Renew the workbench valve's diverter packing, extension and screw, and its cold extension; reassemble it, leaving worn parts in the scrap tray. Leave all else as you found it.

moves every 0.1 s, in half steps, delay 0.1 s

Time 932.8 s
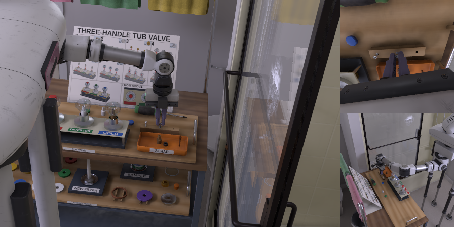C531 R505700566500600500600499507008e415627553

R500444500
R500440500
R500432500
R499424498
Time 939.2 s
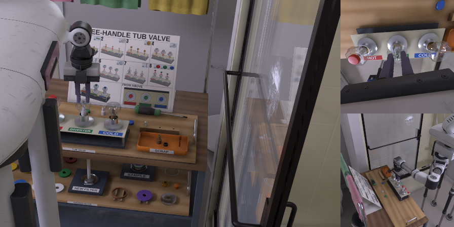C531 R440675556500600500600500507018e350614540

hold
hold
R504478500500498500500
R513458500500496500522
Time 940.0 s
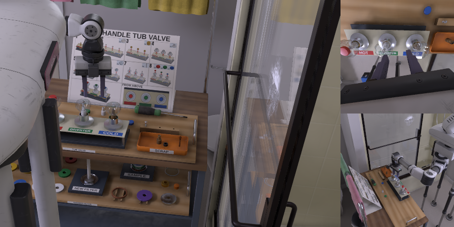C531 R454669554500600500598500521056e363608545

R568502493500482500500e565498524
R547502497500486500500e546500515
R524500499
hold
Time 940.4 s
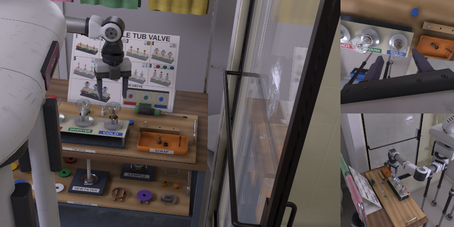C531 R465669553500600500595500530068e373608548

R500500500
hold
hold
R500516500
R499534498
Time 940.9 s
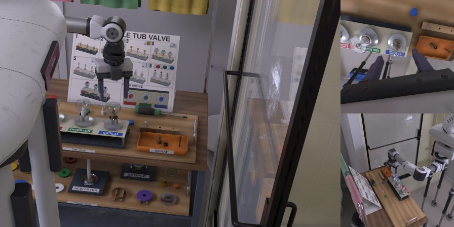C531 R465670553500600500595500530068e374609549

R499544498
R500544500
R500538500
R500530500
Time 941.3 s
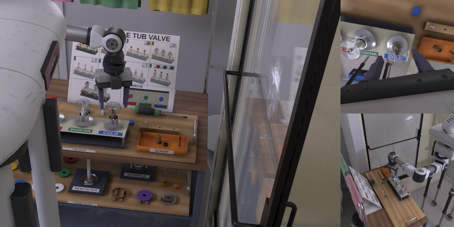C531 R465679553500600500595500530068e374612550

R498516501
hold
R500500500
R500500500500500500474
R500500500
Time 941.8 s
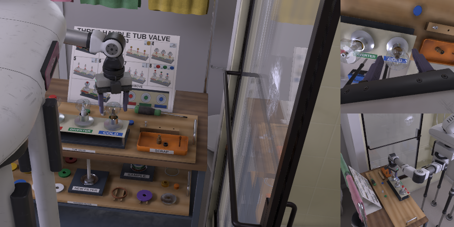C531 R465682553500600500595500530068e374614550

hold
hold
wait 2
R500498500500500500495
hold
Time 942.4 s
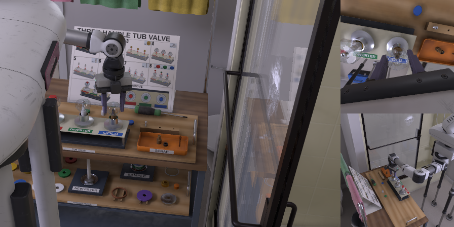C531 R465682553500600500595500530046e374614550

R500500500
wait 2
R500476500
R500452500
R500442500
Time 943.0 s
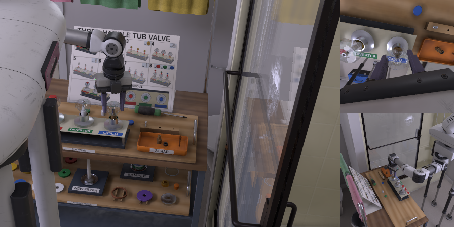C531 R465680553500600500595500530046e374613550

R499446503
R494470525500508500500
R488500553500516500500
R483528575500522500500
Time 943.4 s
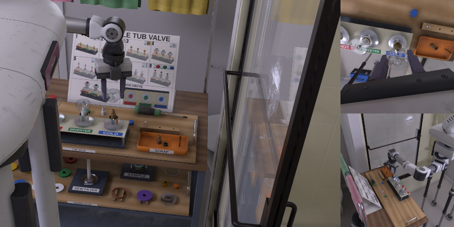C531 R464669555500600500596500528046e374608548

R481546583500526500500
R484564577502524499500
R487578564502520499500
R492586542502512499500
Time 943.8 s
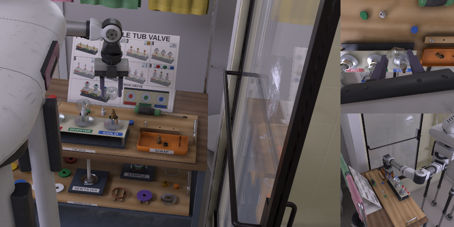C531 R461679571500600500599500511046e373616550

R495588522502506499500
R498572510
R499550503
R500526500500500500500
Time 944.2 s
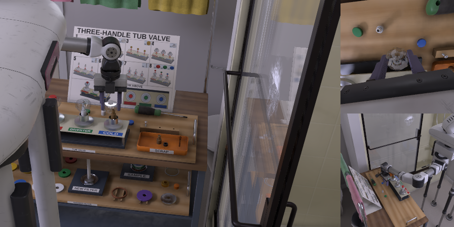C531 R460696578500600500600500505046e373625552

hold
hold
hold
hold
R500522500e498520501
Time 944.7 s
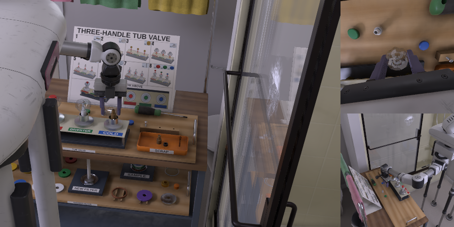C531 R460700578500600500600500505046e373627552

R499542503
R499542503
R500528500
R502514499
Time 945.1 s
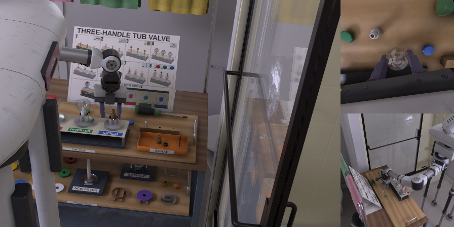C531 R460707578500600500600500505046e374631552

R500504500
hold
R500502500
R500500500
hold
hold
hold
R500500500500500500510
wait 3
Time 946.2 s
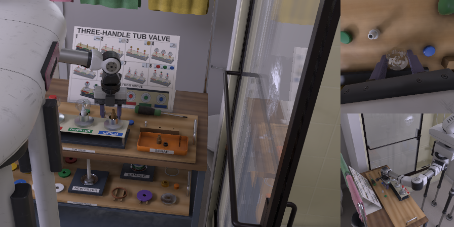C531 R460708578500600500600500505046e374632552

hold
hold
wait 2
R500480500
R500456500
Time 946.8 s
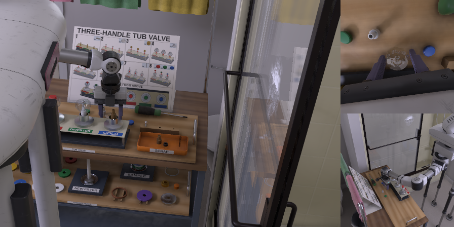C531 R460708578500600500600500505056e374632552

R501432497
R501420493500500500496
R505414482
R507416465500500500489
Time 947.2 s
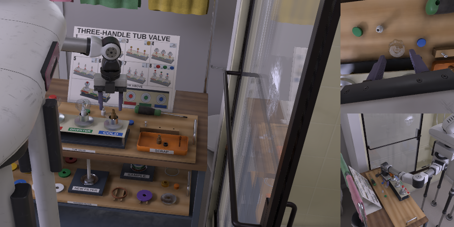C531 R460690576500600501600500505056e372622551

R512428447
R516442432498500501482
R517458425
R517472427498500501497
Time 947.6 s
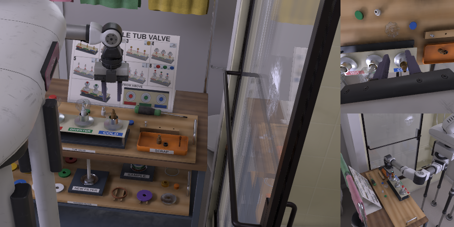C531 R462678565500600500600500505037e372616550

R514482442
R508488458
R505494478
hold
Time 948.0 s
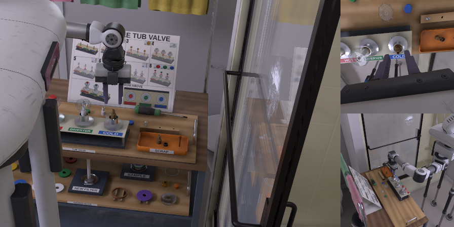C531 R465674553500600500600500505034e374612549

hold
hold
hold
R500518500
R502536499
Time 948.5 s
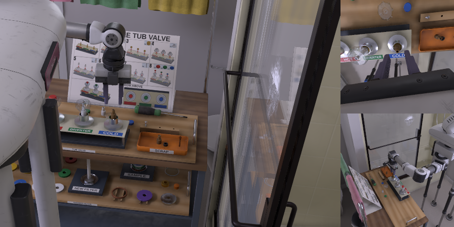C531 R465674553500600500600500505034e374611549

R502544499e502530508
R501542502e504528507
R499536503
R498530501
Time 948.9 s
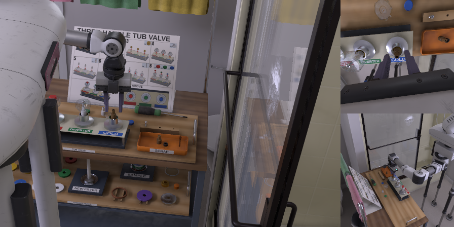C531 R465682553500600500600500505034e374616551

R500516500
R500506500
hold
R500500500500500500478
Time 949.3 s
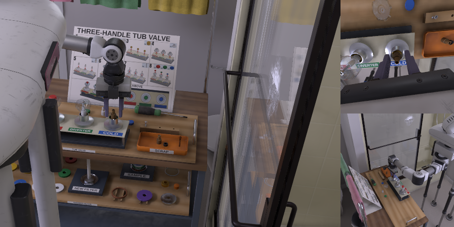C531 R465686553500600500600500505034e374618551

hold
hold
hold
hold
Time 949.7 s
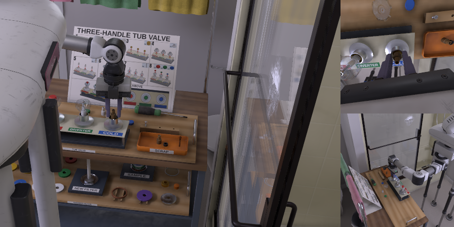C531 R465686553500600500600500505017e374618551

hold
R500500500500500500495
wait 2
R500478500
R500458500
R499446498
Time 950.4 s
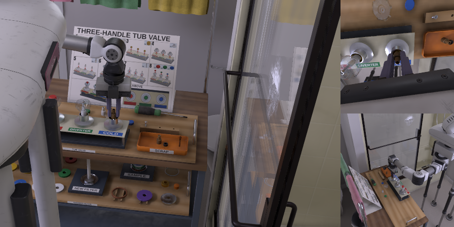C531 R465685553500600500600500505016e374617551

R504450498
R522476494
R542510486
R561538479
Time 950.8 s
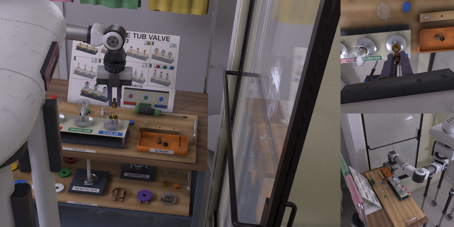C531 R467676552500600500600500505016e376613550

R569556477
R571562476502500499500
R571562476
R569558477
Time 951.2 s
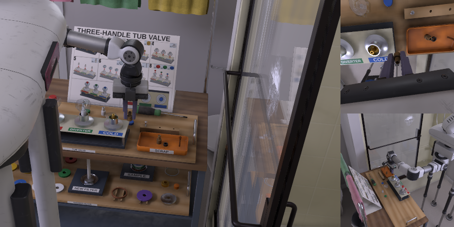C531 R481686547500600500600501505016e391617554

R564554480
R549542482
R534530488
R517514494
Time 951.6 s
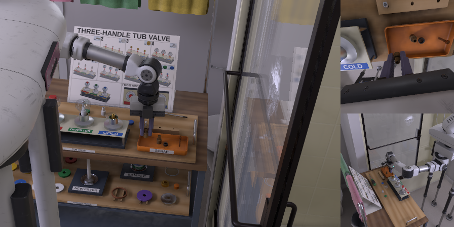C531 R495698542500600500600500505016e407624554

hold
hold
hold
hold
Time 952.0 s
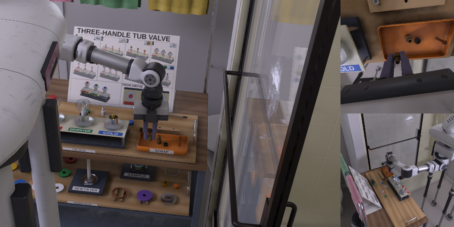C531 R496700542500600500600500505016e407625554

R499520503
R500540504
R501540502
R500526500
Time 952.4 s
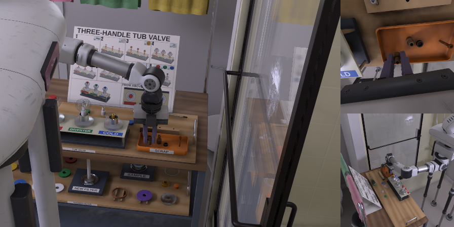C531 R496706542500600500600500505016e408628555

R500514500
hold
hold
R500502500500500500510
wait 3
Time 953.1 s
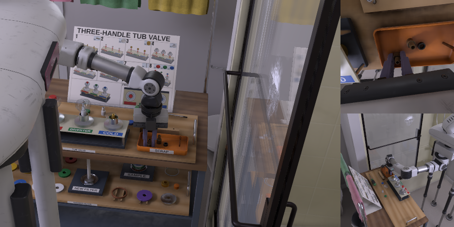C531 R496707542500600500600500505016e408629555

hold
hold
hold
hold
R500474500
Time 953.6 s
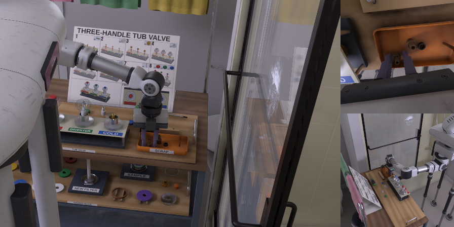C531 R496708542500600500600500505026e408629555

R500448500e493480499
R496424502
R491412509
R476416528
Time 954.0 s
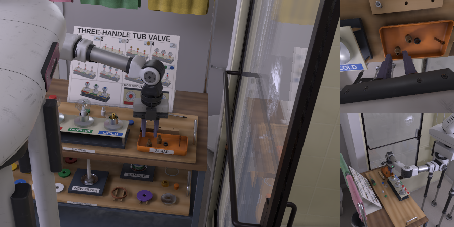C531 R495693543500600500600500505026e405622554

R458436545500500500503
R441470562
R434500570498500501504
R432516576
